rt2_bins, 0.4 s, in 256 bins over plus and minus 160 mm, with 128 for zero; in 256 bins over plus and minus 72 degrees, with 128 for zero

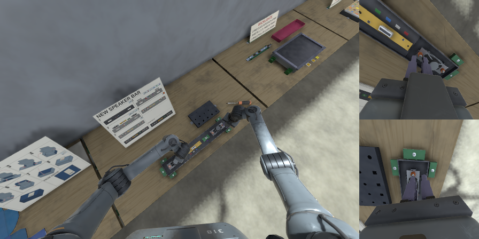R 507 -361 64, 0 0 -100, -68 -73 0, 16. L 315 -24 63, 0 0 -100, -87 49 0, 16. Base. Head -4 68. Camera 217 -4 945, 37 -3 -93, -7 -100 0

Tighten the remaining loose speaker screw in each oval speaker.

0 138 133 125 128 128 206 211 126 127 124 128 128 212 210 128 128 128 128 128
